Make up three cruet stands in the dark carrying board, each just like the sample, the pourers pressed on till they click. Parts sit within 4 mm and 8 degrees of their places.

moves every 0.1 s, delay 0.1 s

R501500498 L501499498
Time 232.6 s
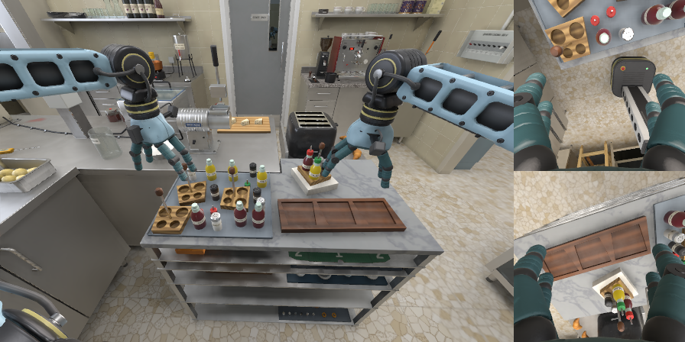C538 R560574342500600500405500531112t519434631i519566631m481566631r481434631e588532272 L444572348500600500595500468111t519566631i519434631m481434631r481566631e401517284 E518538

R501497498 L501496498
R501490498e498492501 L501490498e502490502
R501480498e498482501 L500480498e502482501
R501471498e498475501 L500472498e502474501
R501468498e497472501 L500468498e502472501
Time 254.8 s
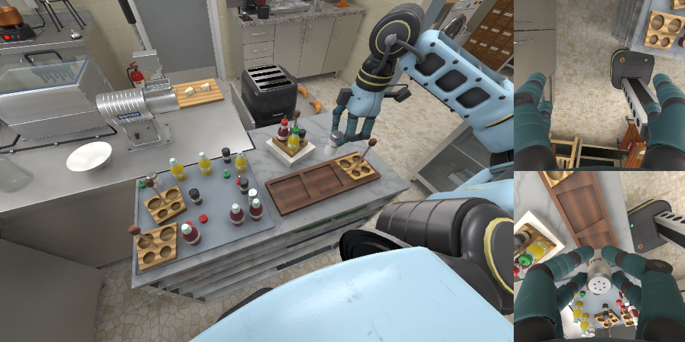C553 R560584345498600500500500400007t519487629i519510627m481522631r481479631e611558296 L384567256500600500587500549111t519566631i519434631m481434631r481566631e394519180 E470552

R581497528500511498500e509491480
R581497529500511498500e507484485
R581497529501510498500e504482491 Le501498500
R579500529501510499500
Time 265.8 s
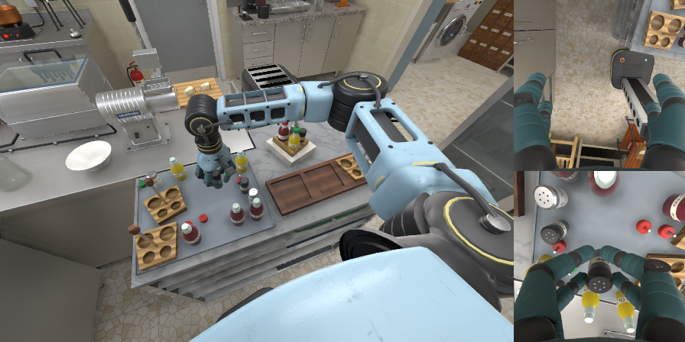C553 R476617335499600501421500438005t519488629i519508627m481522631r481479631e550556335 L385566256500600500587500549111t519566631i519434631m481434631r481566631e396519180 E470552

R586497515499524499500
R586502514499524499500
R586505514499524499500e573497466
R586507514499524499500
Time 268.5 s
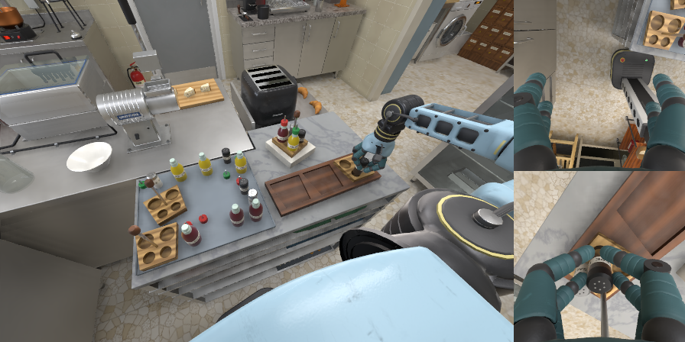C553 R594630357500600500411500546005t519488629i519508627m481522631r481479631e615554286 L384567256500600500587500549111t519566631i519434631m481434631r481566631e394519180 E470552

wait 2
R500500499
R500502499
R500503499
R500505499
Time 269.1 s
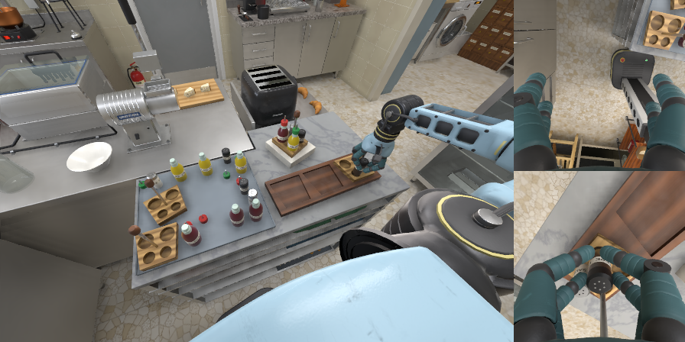C553 R594630356500600500411500546005t519488629i519508627m481522631r481479631e615554286 L384567256500600500587500549111t519566631i519434631m481434631r481566631e394519180 E470552

R500506499
R500506499
R500506499
R500506499
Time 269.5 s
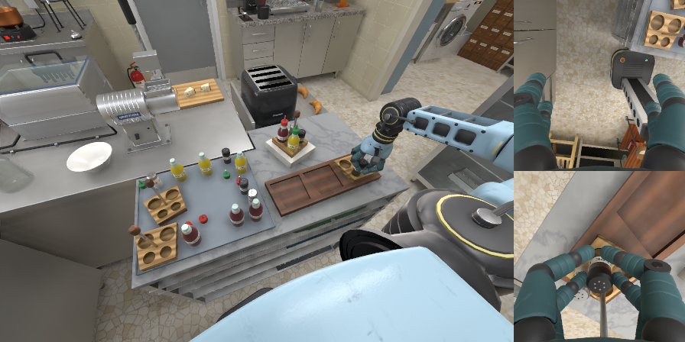C553 R594632357500600500411500546005t519488629i519508627m481522631r481479631e615554287 L384567256500600500587500549111t519566631i519434631m481434631r481566631e394519180 E470552

R500507498
R500507498
R500507499
hold
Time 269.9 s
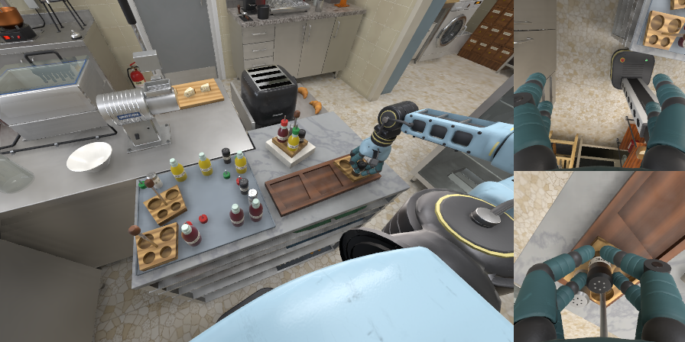C553 R594635356500600500411500546005t519488629i519508627m481522631r481479631e615554287 L384567256500600500587500549111t519566631i519434631m481434631r481566631e394519180 E470552

hold
hold
hold
R500498498t500494501i500506502m500493498r500507498
R500497498t500483503i500520504m500507500r500493500
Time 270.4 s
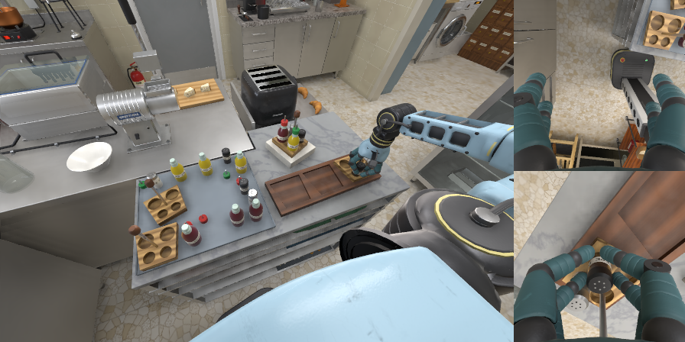C553 R594636357500600500411500546005t519488629i519508627m481522631r481479631e615554288 L384567256500600500587500549111t519566631i519434631m481434631r481566631e395519180 E470552

R500494499t500475502i500529503m500517500r500483500
R500487499t500478501i500526502m500518500r500481500
R497479499500499500500
R483473501500496500500m500507500r500493500
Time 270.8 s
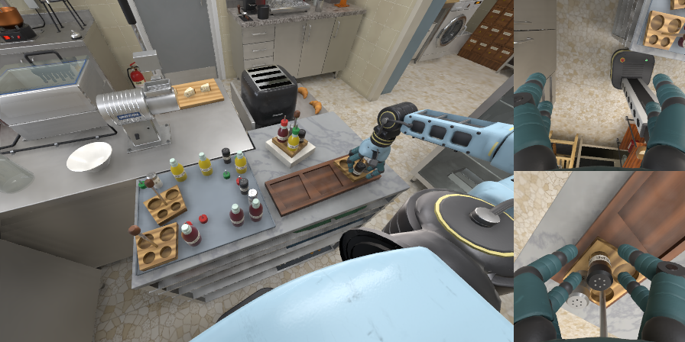C553 R594635357500600500411500546050t519466631i519532631m481533631r481467631e615554287 L384567256500600500587500549111t519566631i519434631m481434631r481566631e394519180 E470552

R466471504500491500500i500504500
R446475508500484500500m500501500
R431482510500479500500
R423488511500476500500
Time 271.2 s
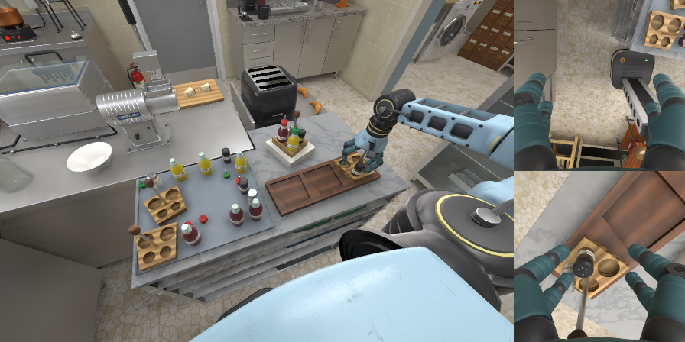C553 R583625359500600500407500536063t519460631i519540631m481540631r481460631e613554292 L384567256500600500587500549111t519566631i519434631m481434631r481566631e394519181 E470552

R419491511500475500500
R419492511500475500500
R419493511500475500500
R419493511500475501500e459503550
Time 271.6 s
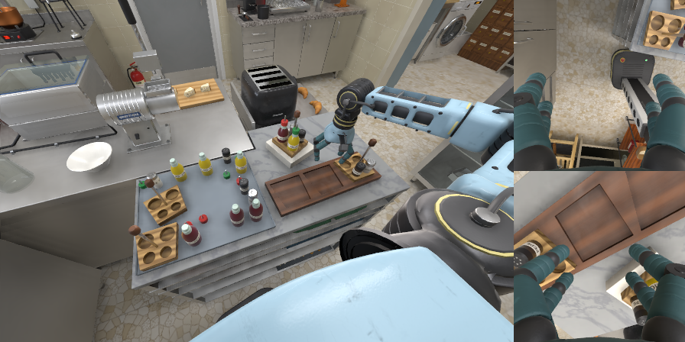C553 R560623362501600500401501512064t519460631i519540631m481540631r481460631e607555303 L384567256500600500587500549111t519566631i519434631m481434631r481566631e395519180 E470552

R419493511500475501500e453500549
R419492511500474501500
R419492511501474501500
R419492511501474501500
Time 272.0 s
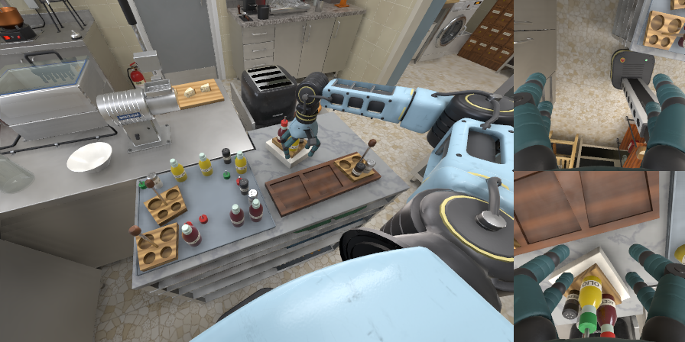C553 R534621367501600499401500484064t519460631i519540631m481540631r481460631e593556320 L384568256500600500587500549111t519566631i519434631m481434631r481566631e395519180 E470552

R419492511501475501500
R420493511500475501500
R421494511500476501500
R428500510501478501500
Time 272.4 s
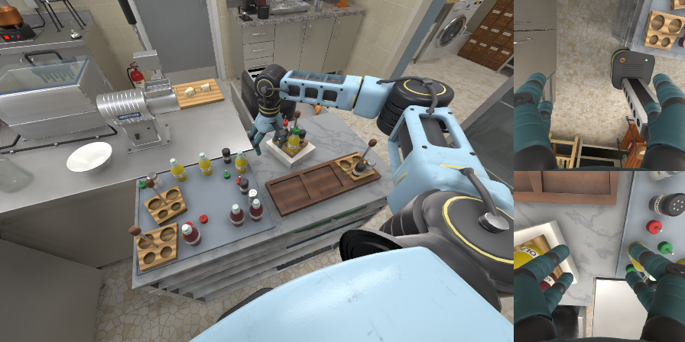C553 R504618371501600499412500453064t519460631i519540631m481540631r481460631e566557333 L385568256500600500587500549111t519566631i519434631m481434631r481566631e395519180 E470552

R439507508501482501500
R458514505501488501500
R476516503
R491513502
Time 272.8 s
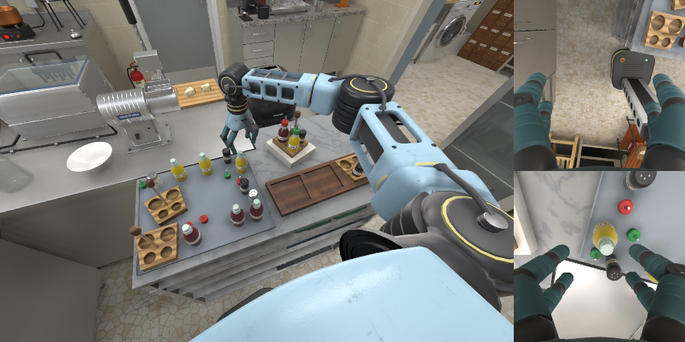C553 R485620374500600499422500437064t519460631i519540631m481540631r481460631e550558335 L385568256500600500587500549111t519566631i519434631m481434631r481566631e396519180 E470552

hold
R502502500501500500500
hold
hold
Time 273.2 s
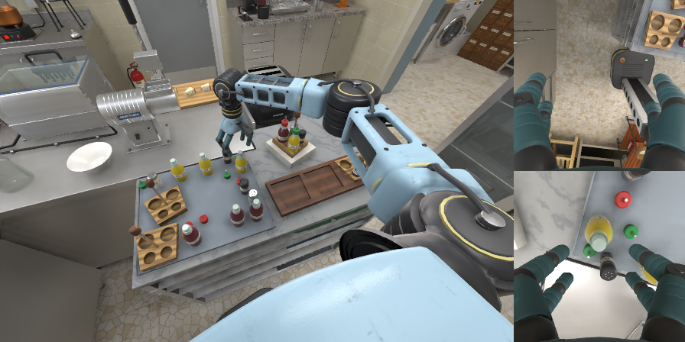C553 R483623375500600500423500436064t519460631i519540631m481540631r481460631e548559335 L385568255500600500587500549111t519566631i519434631m481434631r481566631e395520180 E470552

R501500499
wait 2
R502500500
hold
R502500500
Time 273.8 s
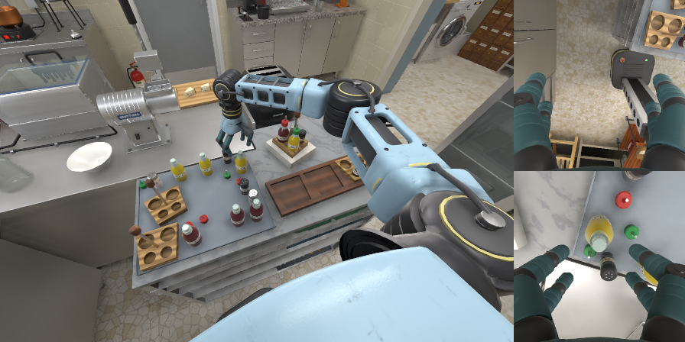C553 R483623375500600500423500436064t519460631i519540631m481540631r481460631e549559335 L385568256500600500587500549111t519566631i519434631m481434631r481566631e395520180 E470552

hold
hold
R501510498t500512500i500488500m500488500r500512500
R501520498
R501524498t500512500i500488500m500488500r500512500
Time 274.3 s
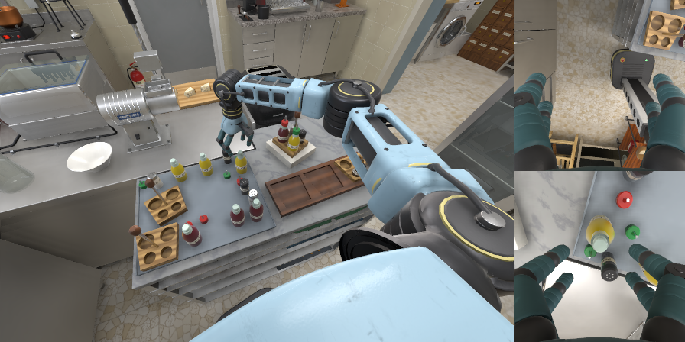C553 R484624375500600500423500436060t519462631i519539631m481539631r481461631e549560335 L385568256500600500587500549111t519566631i519434631m481434631r481566631e395520180 E470552

R501520499t500512500i500488500m500488500r500512500
R502512499t500512500i500488500m500488500r500512500
R502506499t500512500i500488500m500488500r500513500
Rt500503500i500495499m500495499r500506499
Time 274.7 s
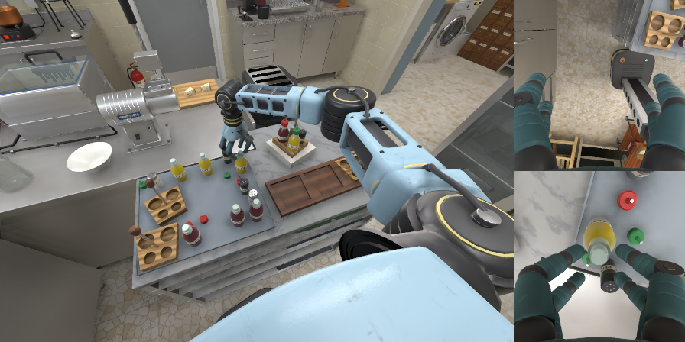C553 R484631374500600500423500436029t519478631i519524631m481524631r481476631e548563334 L385568256500600500587500549111t519566631i519434631m481434631r481566631e395519180 E470552

Rt500508497i500486495m500486495r500514495
Rt500515493i500475489m500477489r500523489
R501498499t500520490i500470484m500472485r500527485
R502489499m500481489r500519489
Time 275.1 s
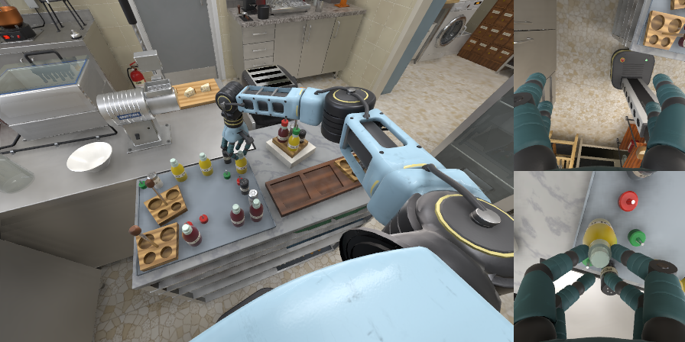C553 R484631374500600500423500436018t519483630i519518631m481509628r481491628e548563334 L385568256500600500587500549111t519566631i519434631m481434631r481566631e395520180 E470552

R507478499t500520491i500469483m500483490r500517490
R521464500
R537455500e536478500
R557457501
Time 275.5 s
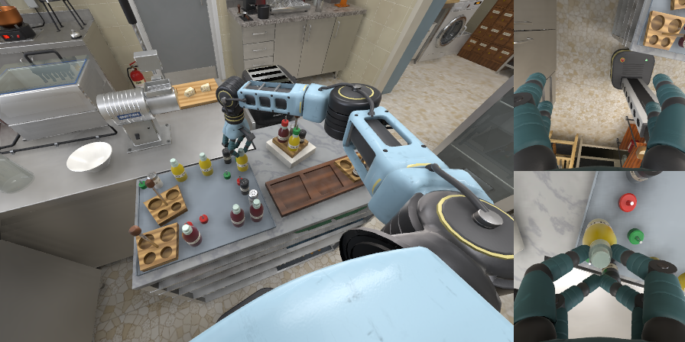C553 R487624374500600500423500436017t519485630i519518631m481505626r481495626e554559334 L385568255500600500587500549111t519566631i519434631m481434631r481566631e395520179 E470552

R571466501
R581480501
R585489501499500500500
R586497501
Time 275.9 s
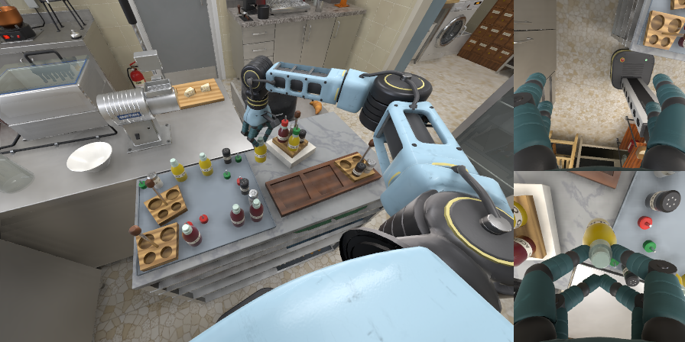C553 R505614375500600501423500436017t519485630i519518631m481505626r481495626e570555332 L385568255500600500587500549111t519566631i519434631m481434631r481566631e395520180 E470552

R586501500
R586505500
R586506500
R586507500
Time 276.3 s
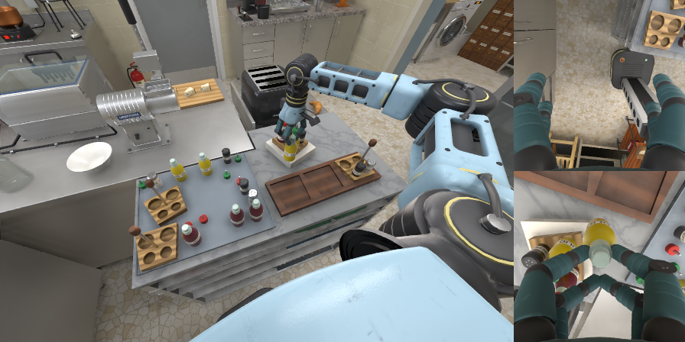C553 R533614375499600500423500436017t519485630i519518631m481505626r481495626e589555322 L385568256500600500587500549111t519566631i519434631m481434631r481566631e395520180 E470552

R586507500
R585507500
R583507501
R577507500
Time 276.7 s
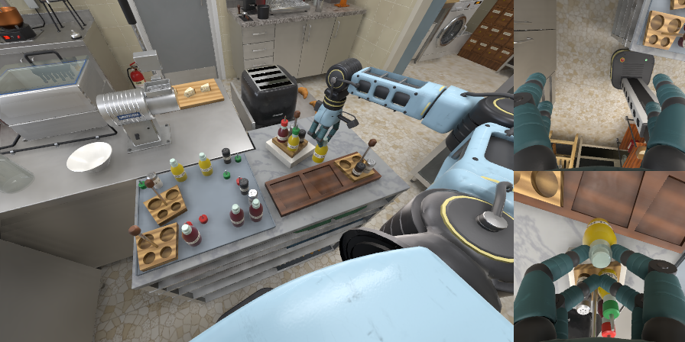C553 R564617376499600500423499436017t519485630i519518631m481505626r481495626e604555308 L384568256500600500587500549111t519566631i519434631m481434631r481566631e395519180 E470552

R567507500
R549510499
R530511500
R514509499
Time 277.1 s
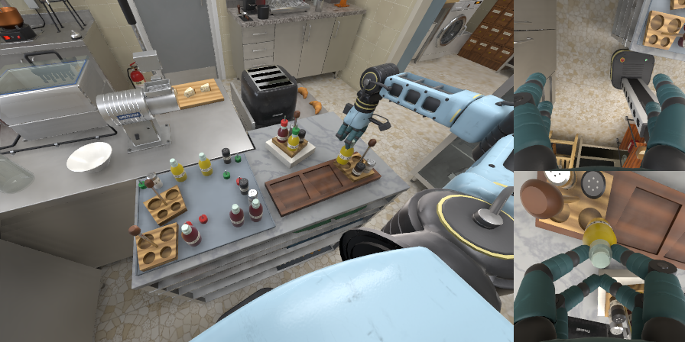C553 R583620376499600500423499436017t519485630i519518631m481505626r481495626e607555304 L384567256500600500587500549111t519566631i519434631m481434631r481566631e394519180 E470552

hold
hold
R500499498 L500500498
hold
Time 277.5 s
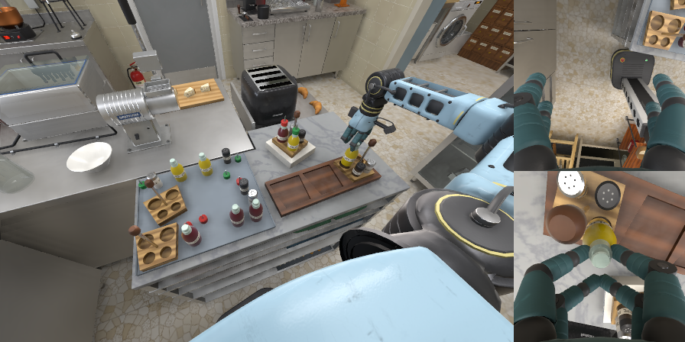C553 R587623376500600500423500436017t519485630i519518631m481505626r481495626e607555303 L384568256500600500587500549111t519566631i519434631m481434631r481566631e395519180 E470552

hold
hold
hold
R498498499
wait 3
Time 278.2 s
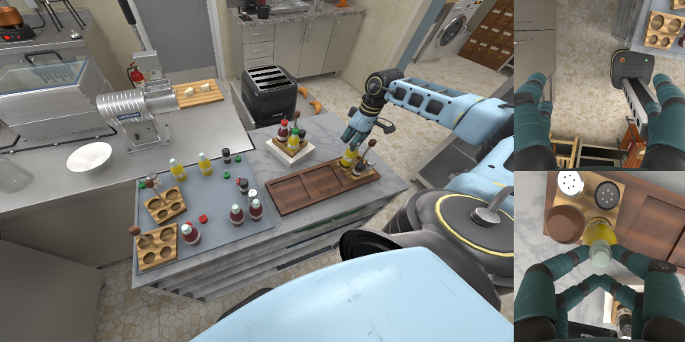C553 R587623376500600500423500436017t519485630i519518631m481505626r481495626e607555303 L384568256500600500587500549111t519566631i519434631m481434631r481566631e395519180 E470552

hold
R500499498
R500501497
R499504497
R499506497t500519493i500468483
R499506498
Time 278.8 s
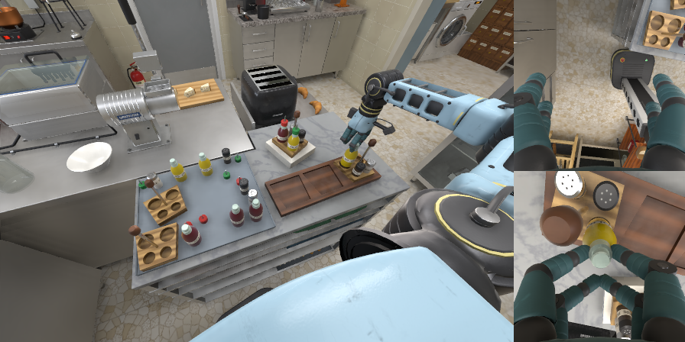C553 R586624375500600500423500436017t519484630i519518631m481505626r481495626e607555303 L384568256500600500587500549111t519566631i519434631m481434631r481566631e395519180 E470552

R500506499
R500506499
R500506499
R500507498
